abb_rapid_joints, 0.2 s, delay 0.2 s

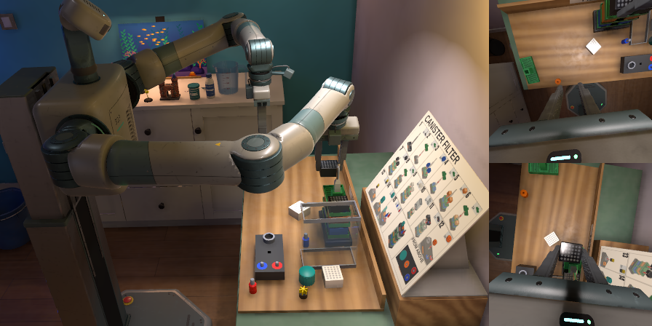R joints 93 15 -86 75 -81 83 -29, 695 16 1009, 0 25 -97, 100 -2 -1, 52. L joints 103 39 -90 120 103 -92 -97, 505 159 1050, 0 0 -100, 3 -100 0, 38. Torso joints 695. Base. Camera 513 -1119 1720, -5 85 -52, 100 2 -5
T_ROB_R: MoveAbsJ [92.8,15.2,-86.3,74.5,-81.4,82.5,-29.5], vmax, fine, tool0;
T_ROB_R: g_MoveTo 52.3;
T_ROB_L: MoveAbsJ [102.8,39.2,-89.6,119.6,102.6,-92.5,-97.4], vmax, fine, tool0;
T_ROB_L: g_MoveTo 38.5;
Set_torso [695.4];
Set_base [0.0,0.0,0.0];

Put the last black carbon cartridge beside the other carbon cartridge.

T_ROB_R: MoveAbsJ [91.8,14.8,-86.4,70.8,-81.7,82.6,-35.2], vmax, fine, tool0;
T_ROB_R: g_MoveTo 50.2;
Set_base [0.1,0.1,0.0];
